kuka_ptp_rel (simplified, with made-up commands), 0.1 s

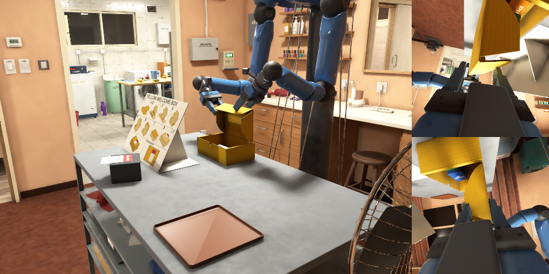R joints 14 1 99 59 -106 93, 438 -113 1022, 3 85 -53, -100 3 0, 45. L joints 0 0 116 47 -103 113, 435 58 1066, 9 -71 -70, 99 12 1, 64. Torso joints 816. Base. Camera 1301 1164 1316, -50 -82 -26, -85 53 -3

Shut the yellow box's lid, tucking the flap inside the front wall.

R: PTP_REL {A1 0.47, A2 1.55, A3 -2.49, A4 -3.60, A5 0.05, A6 -1.08}
R: GRIP(85.4)
L: PTP_REL {A1 -0.04, A2 0.04, A3 -0.05, A4 -0.02, A5 0.02, A6 0.02}
L: GRIP(63.7)
